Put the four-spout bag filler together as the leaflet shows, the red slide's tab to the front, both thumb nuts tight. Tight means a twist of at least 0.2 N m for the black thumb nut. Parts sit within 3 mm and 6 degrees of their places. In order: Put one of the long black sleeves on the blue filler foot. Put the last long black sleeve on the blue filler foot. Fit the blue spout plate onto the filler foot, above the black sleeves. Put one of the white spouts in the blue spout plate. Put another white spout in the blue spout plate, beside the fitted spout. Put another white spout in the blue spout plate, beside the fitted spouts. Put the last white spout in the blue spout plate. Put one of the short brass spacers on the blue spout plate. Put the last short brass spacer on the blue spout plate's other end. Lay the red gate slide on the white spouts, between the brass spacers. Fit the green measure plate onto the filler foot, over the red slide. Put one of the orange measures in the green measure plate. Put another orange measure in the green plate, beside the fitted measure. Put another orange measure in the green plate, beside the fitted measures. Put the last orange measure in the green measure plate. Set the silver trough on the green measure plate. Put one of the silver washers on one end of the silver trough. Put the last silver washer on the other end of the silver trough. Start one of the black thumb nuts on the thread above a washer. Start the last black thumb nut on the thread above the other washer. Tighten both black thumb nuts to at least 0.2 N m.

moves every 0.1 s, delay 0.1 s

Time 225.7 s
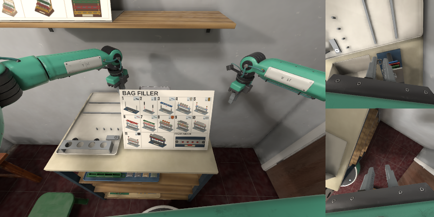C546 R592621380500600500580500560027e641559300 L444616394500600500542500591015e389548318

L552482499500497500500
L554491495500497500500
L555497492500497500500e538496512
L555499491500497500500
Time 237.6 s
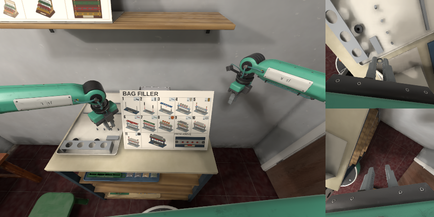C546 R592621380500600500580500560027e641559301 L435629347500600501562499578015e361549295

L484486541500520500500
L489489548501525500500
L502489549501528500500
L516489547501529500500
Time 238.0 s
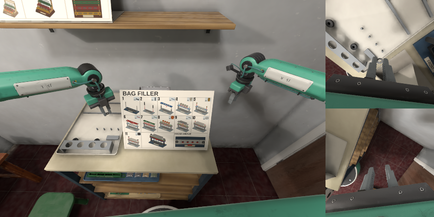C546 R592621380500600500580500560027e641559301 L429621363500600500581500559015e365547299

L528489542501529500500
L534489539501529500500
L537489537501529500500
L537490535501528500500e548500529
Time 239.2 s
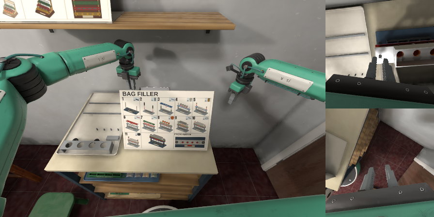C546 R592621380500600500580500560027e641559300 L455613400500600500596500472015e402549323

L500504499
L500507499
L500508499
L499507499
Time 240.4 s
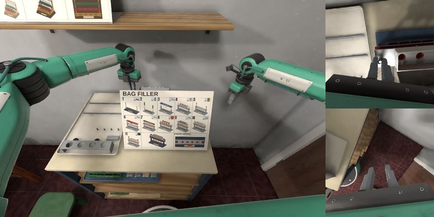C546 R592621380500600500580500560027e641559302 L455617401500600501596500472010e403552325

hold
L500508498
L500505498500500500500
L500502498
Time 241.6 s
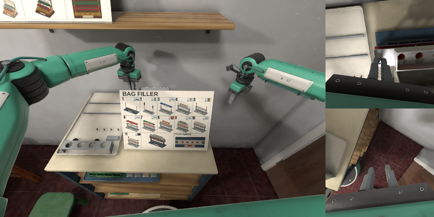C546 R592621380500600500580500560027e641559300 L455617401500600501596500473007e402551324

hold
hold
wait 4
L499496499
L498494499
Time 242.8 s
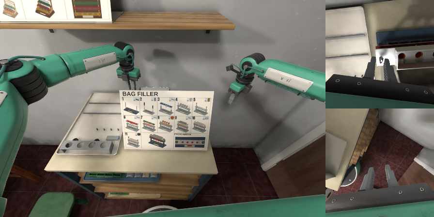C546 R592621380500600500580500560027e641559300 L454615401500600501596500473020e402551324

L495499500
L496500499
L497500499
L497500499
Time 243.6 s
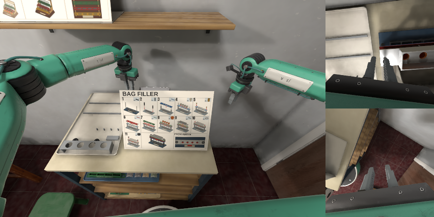C546 R592621380500600500580500560027e641559300 L452615401500600500596500473020e401551323

L499499499
hold
hold
L499497499
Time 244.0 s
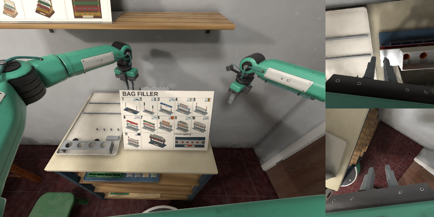C546 R592621380500600500580500560027e641559300 L452615402500600500596500473020e401551323

L501496498
L508496496
L514498494
L512499495
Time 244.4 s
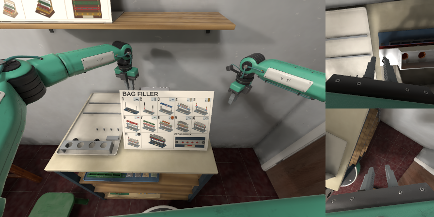C546 R592621380500600500580500560027e641559300 L453615401500600500596500473020e402550323

L506501497
L501502498
L499504498
L498504499
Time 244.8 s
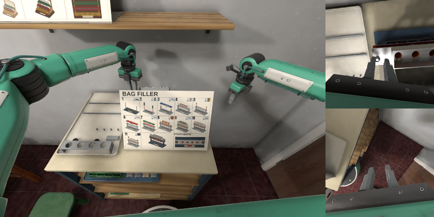C546 R592621380500600500580500560027e641559300 L457615400500600501596500473020e403551324

L499504499
hold
hold
hold
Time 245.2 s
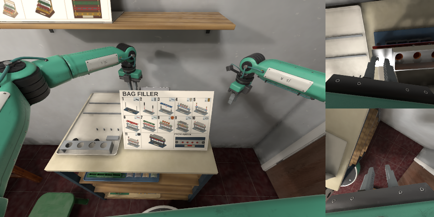C546 R592621380500600500580500560027e641559300 L457617400500600500596500473020e403551324

hold
hold
L498499498
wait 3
L496502499
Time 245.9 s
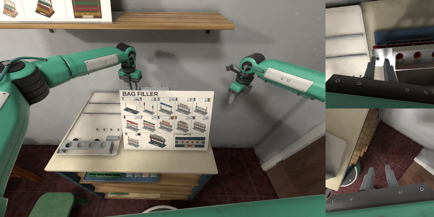C546 R592621380500600500580500560027e641559300 L457617400500600501596500473020e403551324

L494505500
L495507500
L498506499
hold
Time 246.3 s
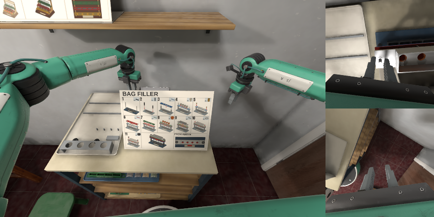C546 R592621380500600500580500560027e641559300 L455619400500600500596500473020e402552324

hold
L501500498
L503500498
hold
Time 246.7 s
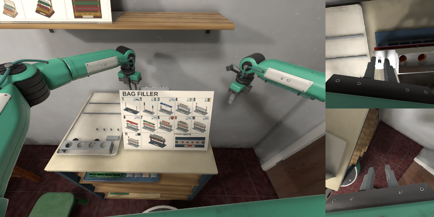C546 R592621380500600500580500560027e641559301 L456620400500600501596500473020e402553324

hold
L496499499
L492499500
L492499501
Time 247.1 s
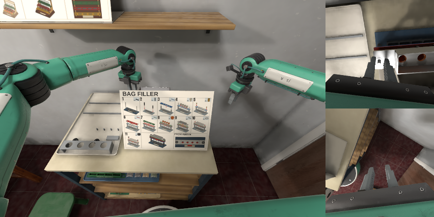C546 R592622380500600500580500560027e641559300 L455620400500600500596500473020e402553324

L497499500
L499499499
L501499498
L501499498
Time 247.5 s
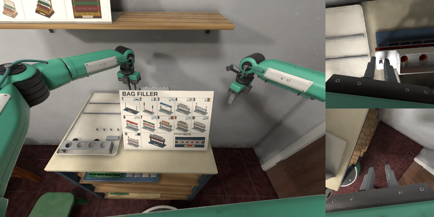C546 R592621380500600500580500560027e641559301 L454620401500600500596500473020e402553324

hold
hold
hold
hold
L499488499
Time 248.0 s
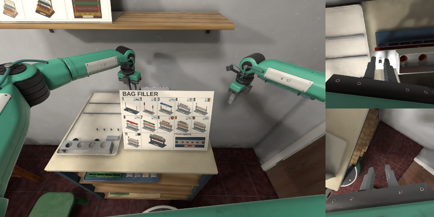C546 R592621380500600500580500560027e641559300 L455620400500600500596500473020e402553324

L497478498
L490478494500499500500
L480487488500498500517
L468500481500497500500
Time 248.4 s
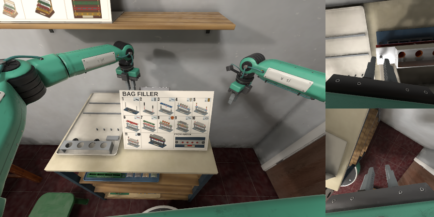C546 R592622380500600500580500560027e641559300 L454614400500600501596500473020e400550323

L459512475500495499500
L456519470500495499500e458505478
L458521467500495500500e460503475
L462521463499494500500e462507474
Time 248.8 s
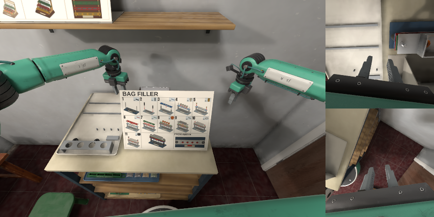C546 R592622380500600500580500560027e641559300 L438617390501600501598500479037e384550315

L464521460499494500500e463509472
L467520458500495500500
L471522455500495500500
L476521453499494500500
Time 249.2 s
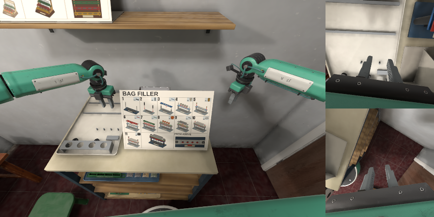C546 R592621380500600500580500560027e641559301 L423626374500600501599500487037e367552302

L480521451499494500500
L484521449499495500500
L487521449500495500500e479507470
L491521457500496500500e485505477
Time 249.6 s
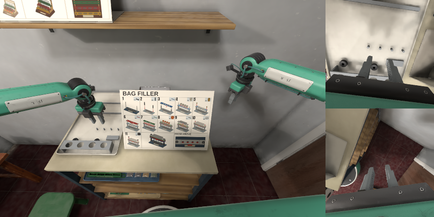C546 R592621380500600500580500560027e641559301 L415636354500600501600500495037e354556287

L495521468500497500500
L497521481499498500500
L499519491
L500511497
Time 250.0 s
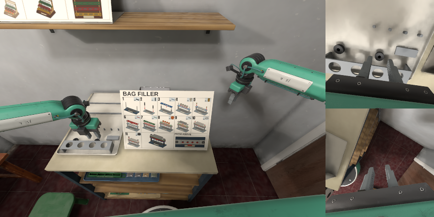C546 R592621380500600500580500560027e641559301 L412646340500600501600500500037e349559280

hold
hold
hold
hold
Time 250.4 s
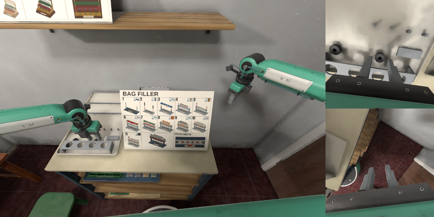C546 R592621380500600500580500560027e641559301 L412649340500600500600500500037e350560280

hold
L500500500
hold
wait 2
L500506499
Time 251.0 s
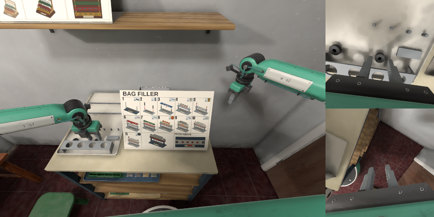C546 R592621380500600500580500560027e641559301 L412649340500600500600500500037e350560280

L500513499
L500515499
L500511500
L500505499
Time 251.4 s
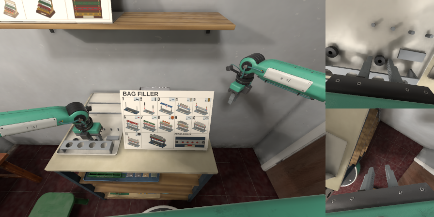C546 R592621380500600500580500560027e641559301 L412653340500600500600500500037e350562281

L500501499
hold
L500499499501500500463
hold
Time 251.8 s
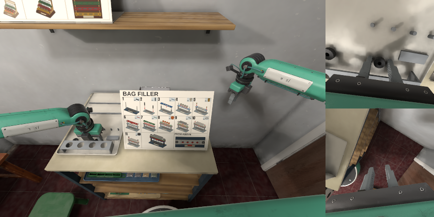C546 R592621380500600500580500560027e641559301 L412655340500600500600500500037e351563281

L500499499500500500500
hold
hold
hold
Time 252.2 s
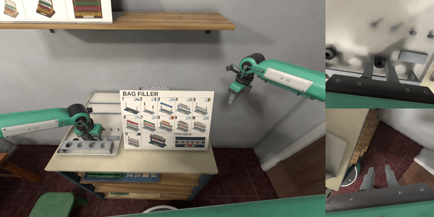C546 R592621380500600500580500560027e641559301 L412655340500600501600500500026e351563281

L500495499
L499492499
L499493500
L500497501
hold
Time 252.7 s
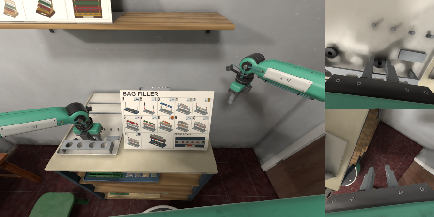C546 R592621380500600500580500560027e641559301 L412653340500600501600500500026e350562280

L500498501
L500488501
L501476504500498500500
L504468516500494500500e505487510
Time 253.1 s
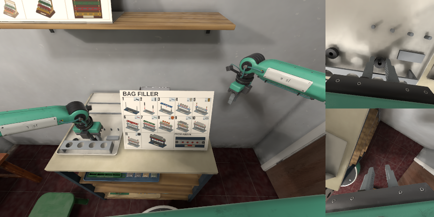C546 R592622380500600500580500560027e641559301 L412651341500600501600500500026e350561280

L507467531500490500500e513487521
Re499499502 L511472543500486500500e520489530
L514478548500482500500
L518480549500480500500
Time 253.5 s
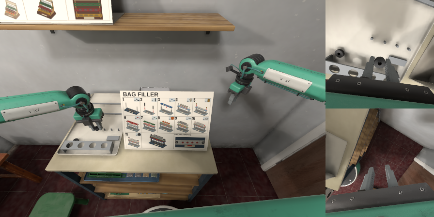C546 R592622380500600500580500560027e641559301 L415639353500600500599500514026e354557287

L521478547501479500500
L526478544501478500500
L530477541501477500500
L535476537500476500500e540491533
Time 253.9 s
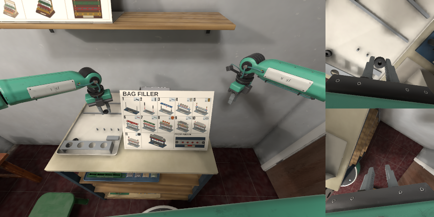C546 R592621380500600500580500560027e641559301 L424629373500600500590499543026e367554302

L538475532500476500500e542489531
L542474527501476500500
L545474523501475500500
L547475519501475500500
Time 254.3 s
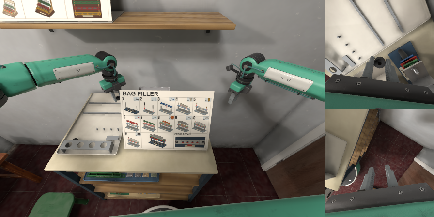C546 R592621380500600500580500560027e641559300 L440619387501600500569500572026e383549314

L549479514500475500500
L552486510500474500500
L555493507500474500500
L555497505500474500500
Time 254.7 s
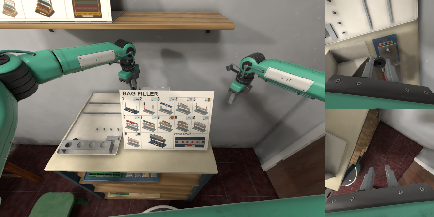C546 R592621380500600500580500560027e641559301 L461611395500600500538500593026e401546323

L555499503501474500500
L555499502501475500500
L556499501500475500500
L556499501500475499500
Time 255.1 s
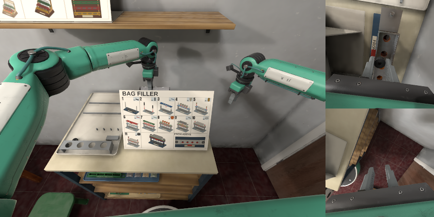C546 R592621380500600500580500560027e641559300 L485610397500600500501500600026e422546328

L556499501501475499500
L551499502501476500500
L545500502501479500500
L531503501501485500500
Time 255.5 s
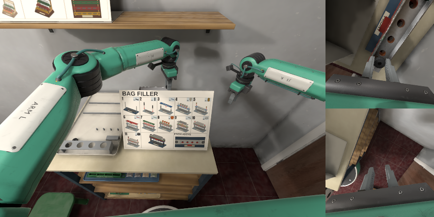C546 R592621380500600500580500560027e641559300 L508610398500600500465500594026e445548329

L517506500501492500500
L505505500500497499500
L500501499500499499500
hold
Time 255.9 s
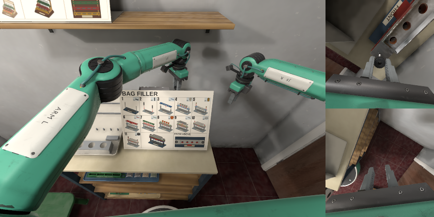C546 R591621380500600500580500560027e640559301 L517612399500600500451500587026e457552327

hold
hold
hold
L498499497
